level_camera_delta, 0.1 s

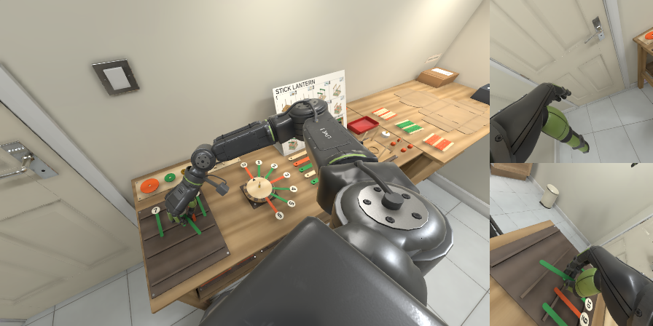R -187 550 260, -6 100 -2, -72 -6 -69, 5, tips 14 35 124, 24 55 125, 7 55 125, -10 43 56, -22 42 51. L -570 262 -174, 0 100 0, 66 0 -75, 96, tips 15 12 123, 21 -106 124, 4 -106 125, -13 -107 122, -28 -104 102. Base. Head -41 48. Camera 606, 0 74 67, 100 0 0

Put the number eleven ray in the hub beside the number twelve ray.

R537500555501484502495t502514496i498493497m499492496r500500500l501499500 L500500500 B500500500
